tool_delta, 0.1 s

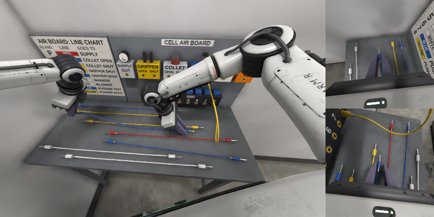R 103 467 289, 53 85 -4, -7 0 -100, 24. L -406 377 329, -52 85 9, 7 -7 100, 13. Base. Head -13 47. Camera 483, 0 73 68, 100 0 0

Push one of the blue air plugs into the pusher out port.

R499500502500500500476 L500500500500500500487 B500500500
